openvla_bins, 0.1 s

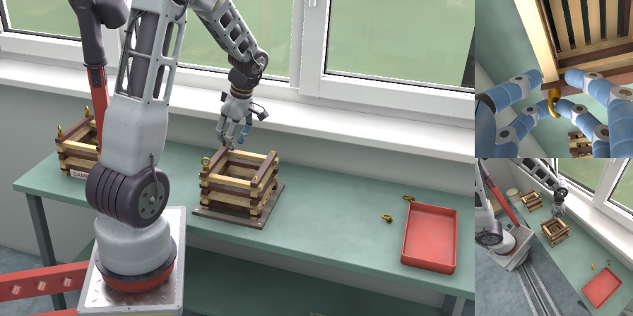R -17 -51 1469, -17 77 61, -57 43 -70, 23, tips 18 -19 146, 18 19 146, -18 9 146, -18 -7 146. Base. Camera 1584, 0 -86 -52

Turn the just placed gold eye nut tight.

128 128 128 128 128 128 50 128 128 128 128 128 128 128 128 128 128 128 128 128 128 128
